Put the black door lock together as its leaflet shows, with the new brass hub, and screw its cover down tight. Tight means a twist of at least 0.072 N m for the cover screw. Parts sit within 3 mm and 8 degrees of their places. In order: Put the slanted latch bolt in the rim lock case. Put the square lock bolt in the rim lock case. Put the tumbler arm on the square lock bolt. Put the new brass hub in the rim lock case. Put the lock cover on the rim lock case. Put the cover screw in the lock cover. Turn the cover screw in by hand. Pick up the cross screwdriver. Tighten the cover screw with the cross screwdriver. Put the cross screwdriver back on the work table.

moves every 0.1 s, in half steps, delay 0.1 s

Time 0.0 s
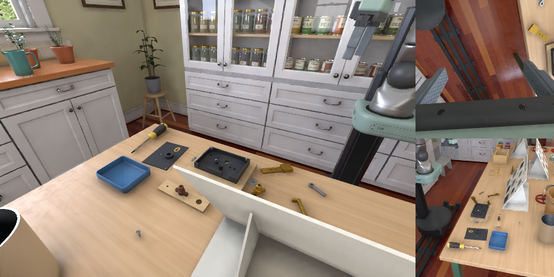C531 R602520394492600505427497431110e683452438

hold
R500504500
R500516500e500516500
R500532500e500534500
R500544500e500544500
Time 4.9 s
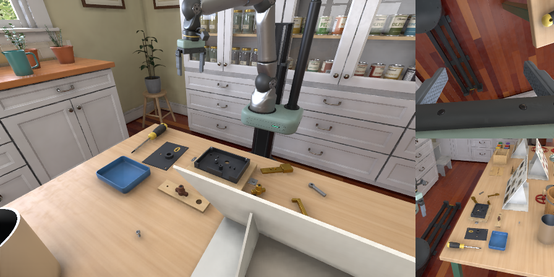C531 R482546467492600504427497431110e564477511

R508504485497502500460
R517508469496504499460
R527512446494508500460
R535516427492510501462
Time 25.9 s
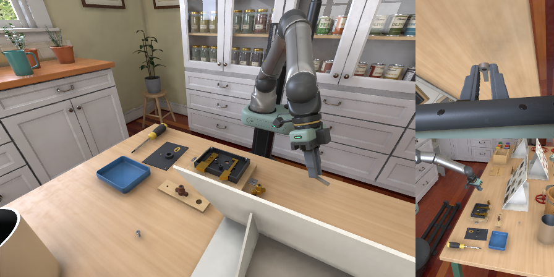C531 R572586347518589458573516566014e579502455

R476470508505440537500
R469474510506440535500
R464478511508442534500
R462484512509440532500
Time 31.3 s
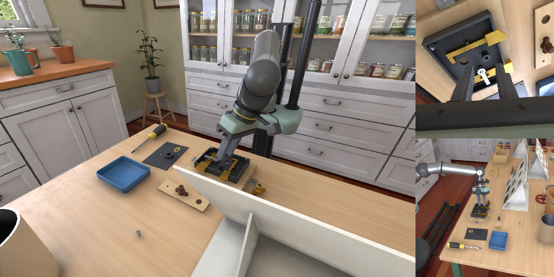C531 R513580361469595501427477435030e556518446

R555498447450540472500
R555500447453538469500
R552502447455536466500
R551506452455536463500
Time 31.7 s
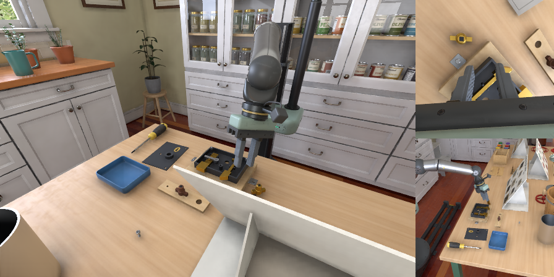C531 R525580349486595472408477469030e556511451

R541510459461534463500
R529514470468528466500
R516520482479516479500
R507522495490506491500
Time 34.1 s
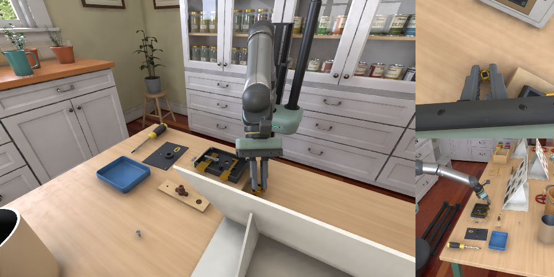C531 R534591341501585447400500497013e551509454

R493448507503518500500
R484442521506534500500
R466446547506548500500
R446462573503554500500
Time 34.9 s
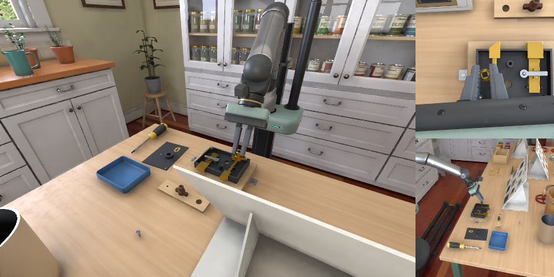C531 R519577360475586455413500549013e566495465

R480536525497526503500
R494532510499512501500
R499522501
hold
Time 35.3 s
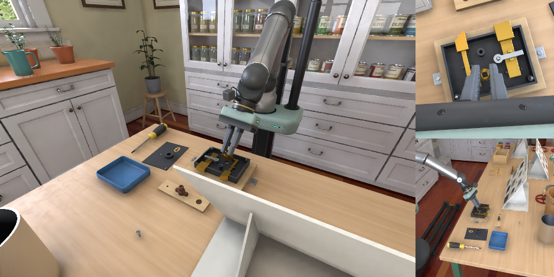C531 R514583368465585460425500566013e571494465

hold
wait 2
R500502500
R500508500501500501500
R500512500
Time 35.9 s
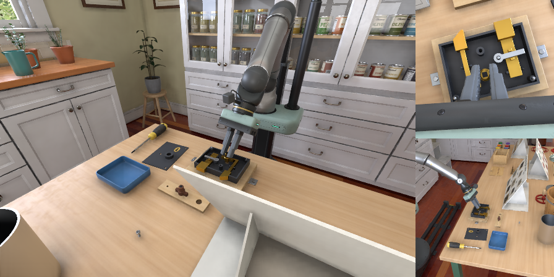C531 R514585368465585460425500566013e571495464

R501510499
R500506500
hold
hold
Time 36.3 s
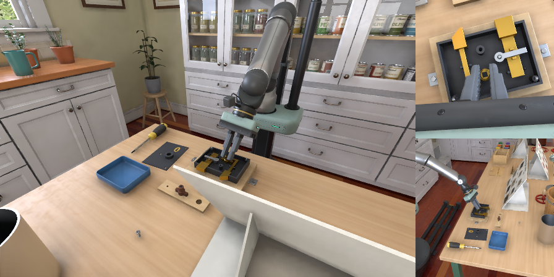C531 R514587368464585461425499566013e571496463

R500500500500500500510
R500500500500500500507
hold
hold
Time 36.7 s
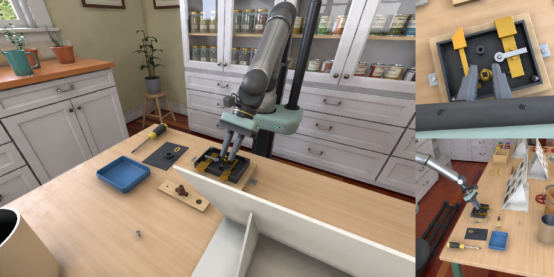C531 R514587368464585461425499566020e571496463

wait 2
R500484500
R496470502
R474462509500502500500
R446464516500504500500
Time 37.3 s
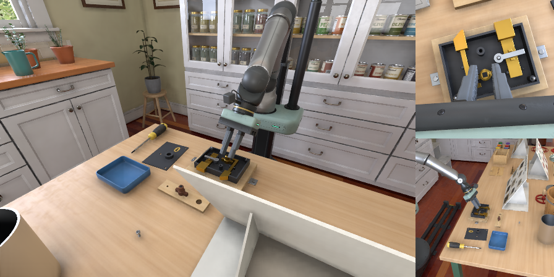C531 R514583368464585461425499566020e571495464

R416476525500506500500
R397490532499506499526
R387498534499506499500
R387500534500506500500
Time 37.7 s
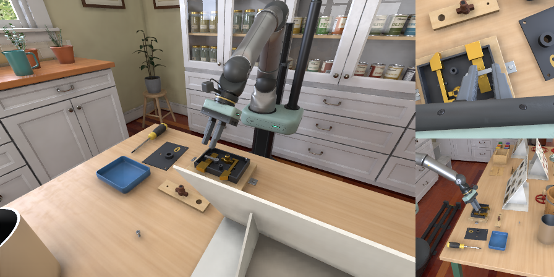C531 R497578373463585462428500569020e563494467

R394506532500506500500
R400514531500506500500
R419532525500506500500
R443546516500506500500
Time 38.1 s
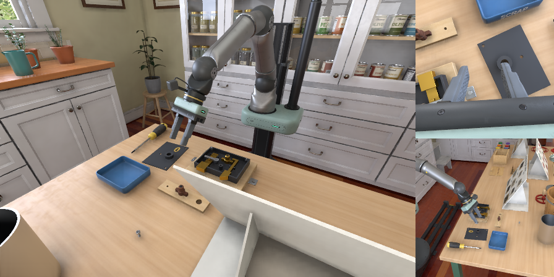C531 R474579380462585464431500572046e550498467

R472544507
R492534503499502501500
R501518501
R500506500
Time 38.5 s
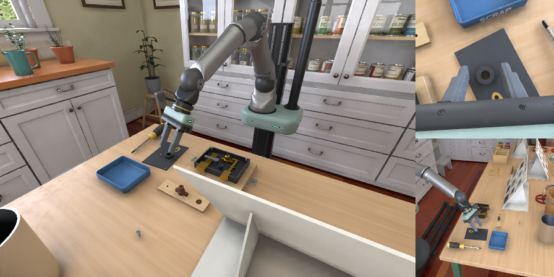C531 R466588383461585465433500574046e545503465

R500500500
hold
hold
hold
R500512500
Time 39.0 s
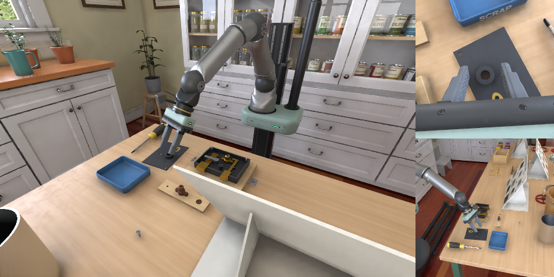C531 R466589383460585465433500575046e545503465

R500524500
R500530500
R500524500
R500514500
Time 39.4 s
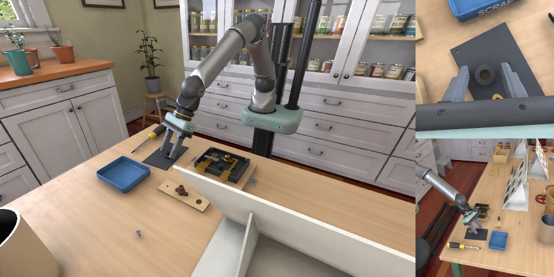C531 R466594383460585465433500575046e544504463

hold
R500500500
R500500500500500500460
R500500500500500500460
R500500500500500500460
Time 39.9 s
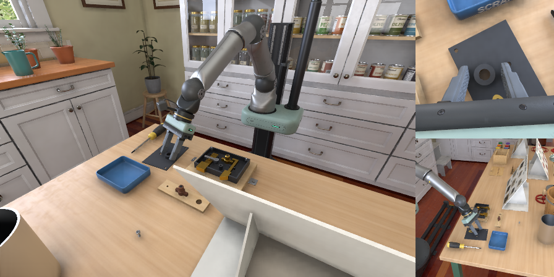C531 R466595383460585465433500575046e544505463

R500500500500500500490
R500500500500500500490
R500500500500500500490
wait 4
R500484500
R501466499501496499500
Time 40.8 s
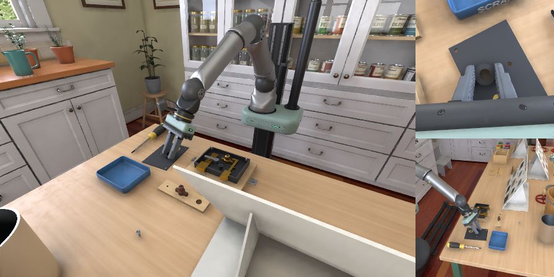C531 R466595383460585465433500575027e544505463

R505448497505480497500
R513442498511466497500
R524440494512454495500
R542446489514444494500
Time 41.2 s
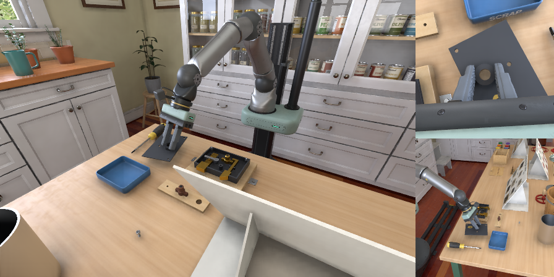C531 R468584382469588463421498561027e542502468

R556458485511440494500
R570470479505440494500
R582484474502442494500
R590490473500442494500
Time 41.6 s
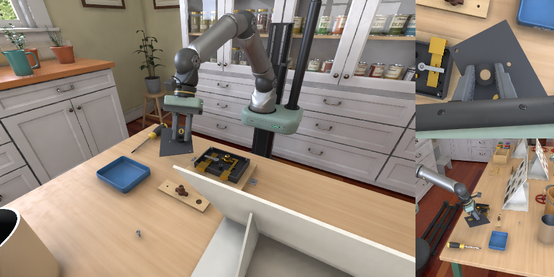C531 R481576378491591460402499521027e537501473

R595494472497440495500
R595498472493440496500
R593502473490442496500
R588504476487444497500
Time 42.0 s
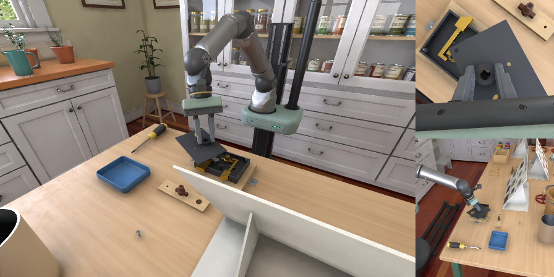C531 R502576372513590458403502475027e535501475

R568512480487450497500
R549518487487458497500
R525524493490474496500
R510526498496488499500
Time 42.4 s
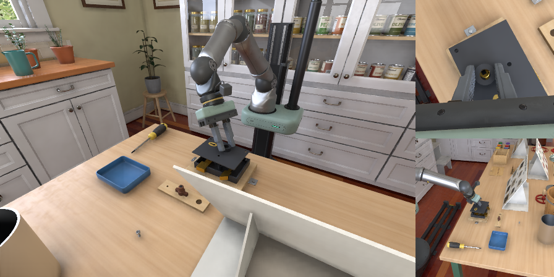C531 R515579368530585457418501443027e531505474

R503516500
R499504501
hold
hold
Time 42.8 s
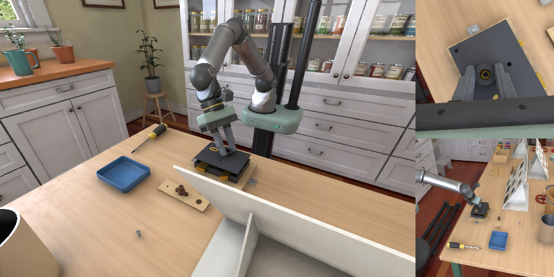C531 R516582368532585457419500441027e529507474

R500498500
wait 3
R500504500
R500512500
R500516500
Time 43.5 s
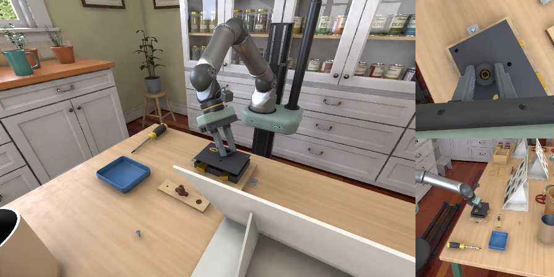C531 R516583368531585457419500441027e529507474

R500514500
R500508500
hold
hold
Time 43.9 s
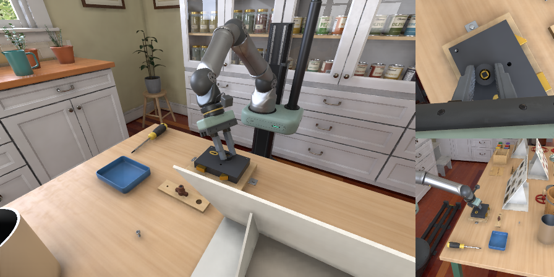C531 R516585367531585457419500441027e528508473

R500500500500500500510
hold
hold
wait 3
R500484500500502500500
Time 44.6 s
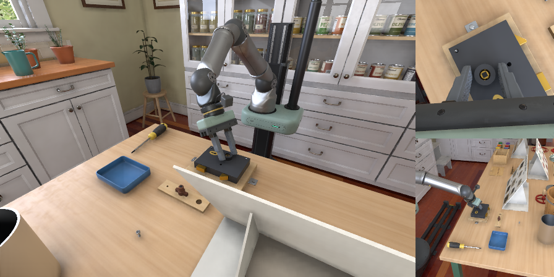C531 R516585367531585457419500441037e528508473

R500468500499506499500
R494466495502522494500
R487474488506540487500
R482482478506552484500
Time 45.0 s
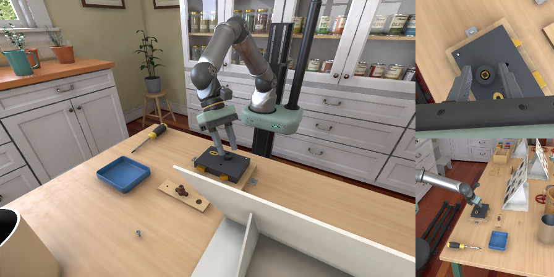C531 R515580367529584455415502448037e530506474

R476488473506558481483
R471492469503558479500
R468496466501558477500
R468498466501558477500
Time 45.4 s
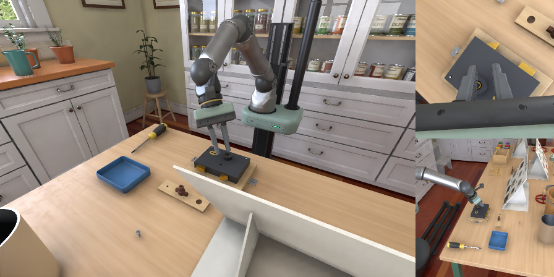C531 R510577362521583448402517487020e533505472

R468498464500558476500
R467498465497556476500
R467500465496556475500
R467500465493556472500
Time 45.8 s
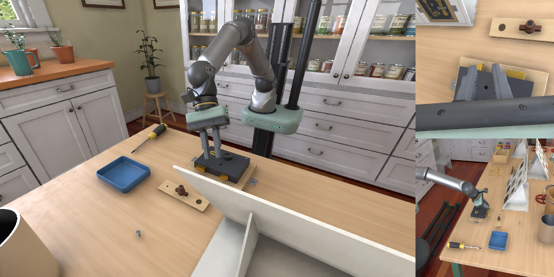C531 R503577354512580441411535529020e535507467

R465500464491554471500
R465500464493554469500
R467500462491554468500
R467498465488552468500
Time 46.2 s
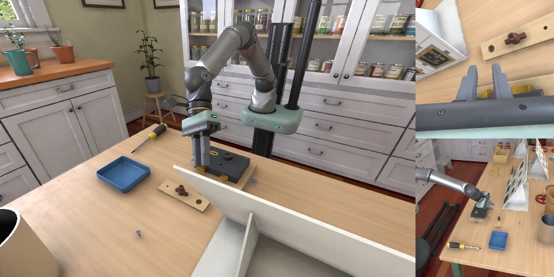C531 R495577346503575434440554559020e537511462

R464500465487550467500
R467498465485550465500
R467500465484548464500
R467498465481548464500
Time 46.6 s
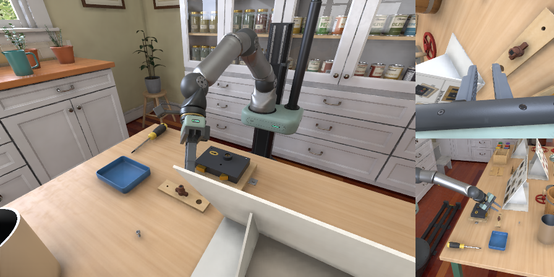C531 R488577338494569427482571568020e537516456

R465500464481546464500
R467498465479544463500
R467498465478544462500
R467498465476542460500
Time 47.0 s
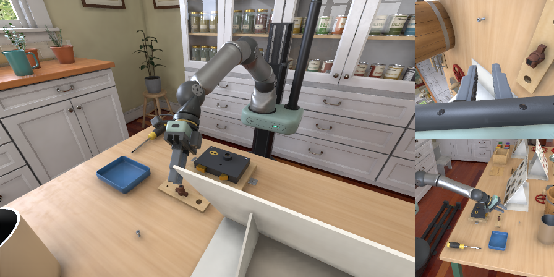C531 R480577331486561422525579556020e537523451

R467500465475540459500
R467500465473540458500
R470500465473538458500
R470504468473536458500
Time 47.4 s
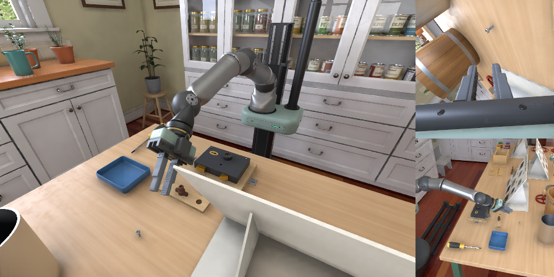C531 R473576323478551417563572528020e536533446

R470506471472534456500
R473508473469532457500
R476512473468532455500
R479516476468530455500
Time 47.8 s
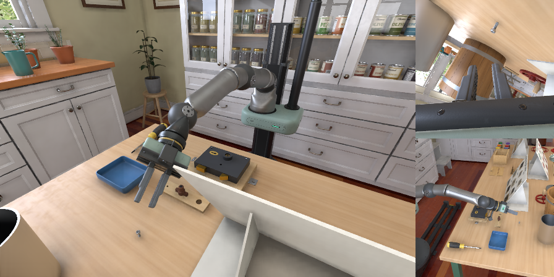C531 R467578317471542414587549495020e534546442

R482520478468528455500
R485522487469524459500
R491526489474518466500
R494524495482512478500
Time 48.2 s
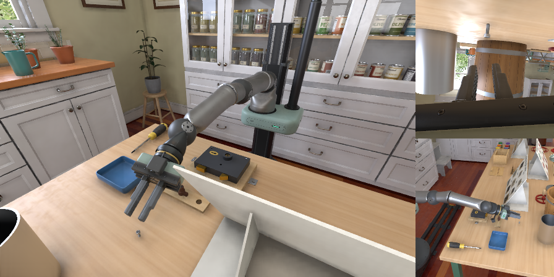C531 R463582312465532412594513468020e533559440

R497524497491506489500
R499510499
hold
R500500500500500500500
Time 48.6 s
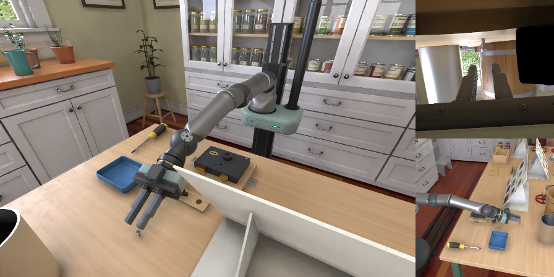C531 R462586311463528411592500462020e532563440

hold
hold
hold
R503508500
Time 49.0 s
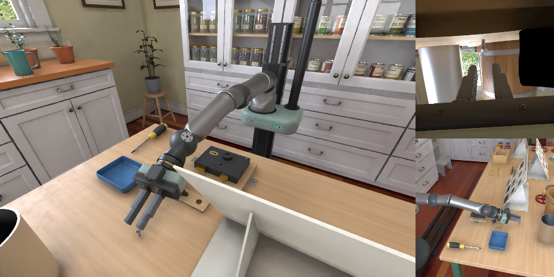C531 R462586311463528411592500462020e532564440

R503516500
R500518500
R500516500
R501514499
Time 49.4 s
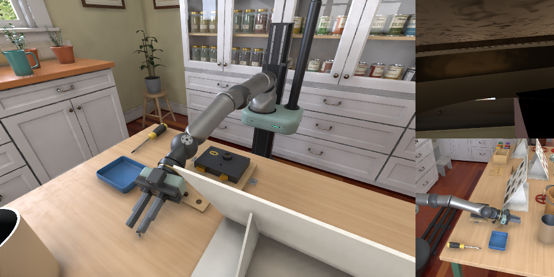C531 R462589311463528411592500462020e532564440

R501512499
R501508499
hold
hold
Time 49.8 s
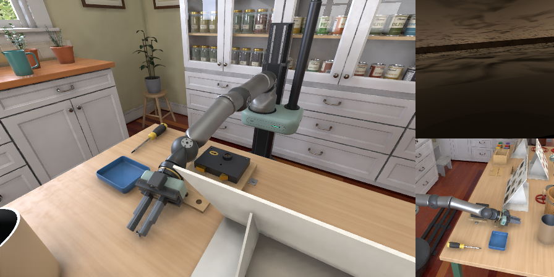C531 R462591311463528411592500462020e532566440

R501500501500500500479
hold
hold
hold
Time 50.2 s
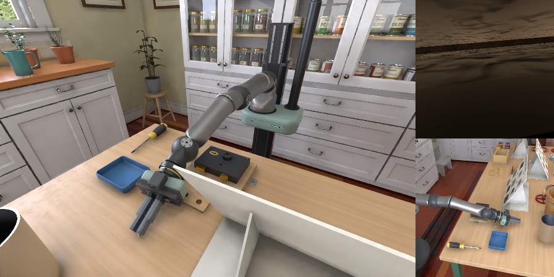C531 R462591311463528411592500462008e531565440

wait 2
R499484501
R500466503500498500500
R507450507508488499500
R514446515517478499500
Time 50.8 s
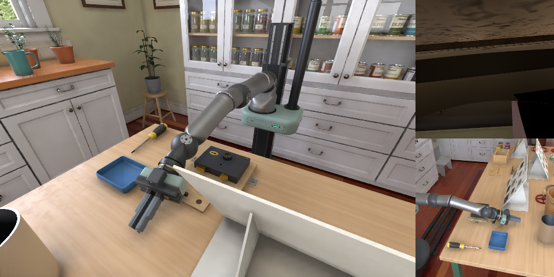C531 R462588312464528411593500462008e531562440

R526448528521470497500
R538456542521464497500
R551470554518458497500
R563484564515456498500
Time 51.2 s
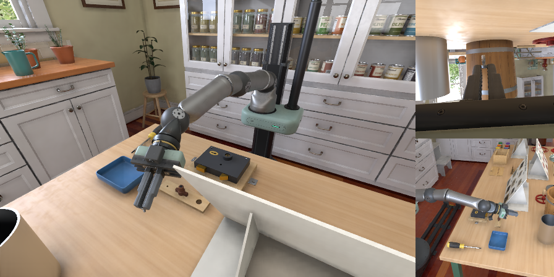C531 R468577317483540410598503483008e530549444

R572496569511454497500e493414544
R575498572508452494500e493436542
R575500572504452493500
R575500575498452493500
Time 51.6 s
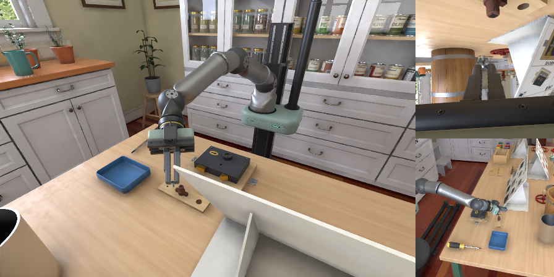C531 R482575332514548413599501516008e528530453

R575498575494454492500
R572498572491454492500
R569500570487454491500
R563506564482458490500
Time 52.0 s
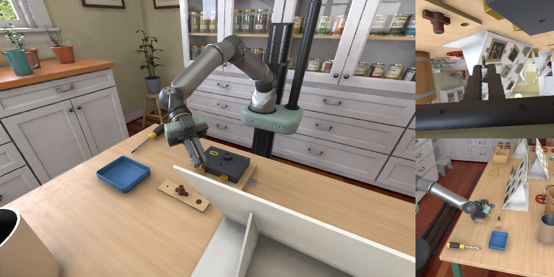C531 R498574348544543421588498548008e525521462

R550512552482464490500
R538520536484470491500
R521528519488480492500
R507526507
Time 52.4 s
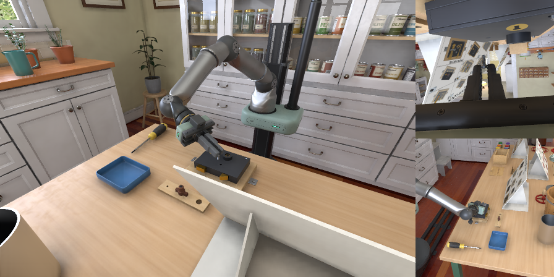C531 R509577359566531432572499570008e520523466

R500518500
R500506500
hold
hold
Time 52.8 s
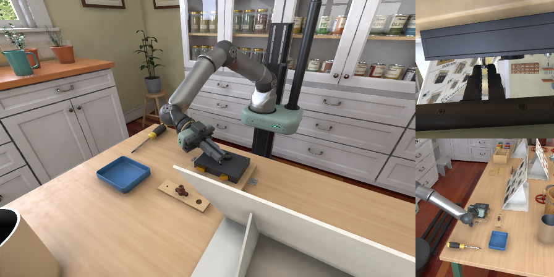C531 R510580360569528434569500572008e518526466

hold
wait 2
R501504499
R501508499
R501510499
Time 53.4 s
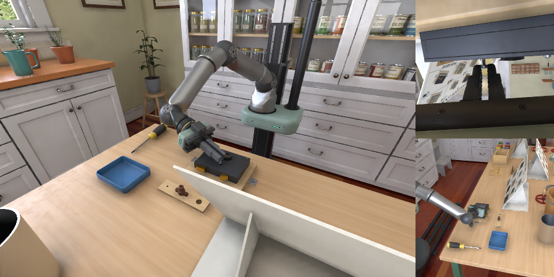C531 R511581360569528434569500572008e518526466

R500512500
R500514500
R500512500
R500506500
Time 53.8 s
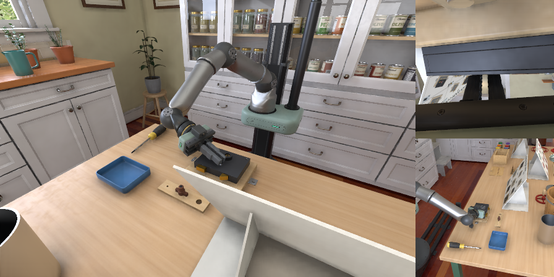C531 R511584360569528434569500572008e517528465

R500502500
hold
hold
R500502500500500500510
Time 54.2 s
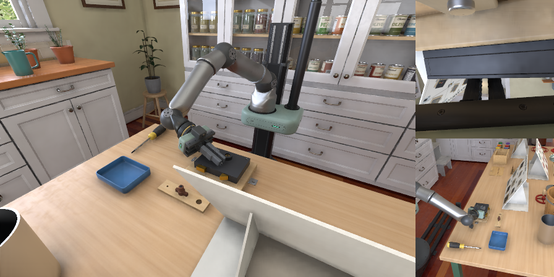C531 R511584360569528433569500572008e517528465

R500502500500500500507
hold
hold
R500500500506500505500
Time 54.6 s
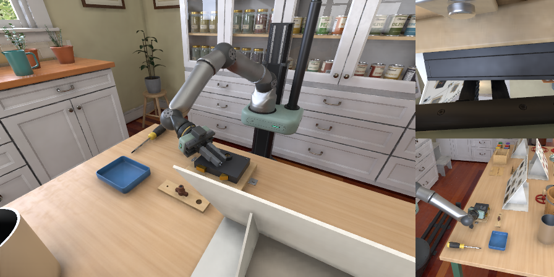C531 R511584360569528433569500572015e517528465

R500500500515500516500
R501500499526500528500
R501502499538500539500
R500504500545500548500
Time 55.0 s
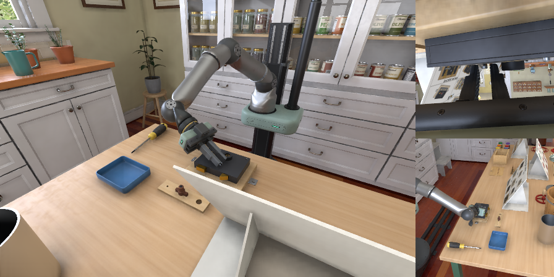C531 R511585360564547439569500572015e522524463

R500504500548500551500
R499504501548500551500
R499506501548500551500
R499506501548500551500
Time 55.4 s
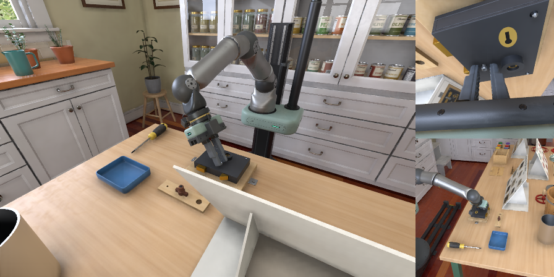C531 R510585360539585463569500572015e537518455

R499506501548500551500
R497506503541500544500
R499506501532500534500
R499504501521500521500
